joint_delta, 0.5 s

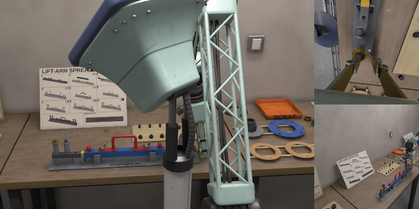R joints 27 28 121 -19 33 -73, 554 -333 25, -9 -15 -98, 88 -48 -1, 44. Torso joints 17. Base. Camera -490 549 869, 77 -48 -42, -53 -85 0

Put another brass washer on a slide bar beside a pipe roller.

R501503503499493501460 B500500500
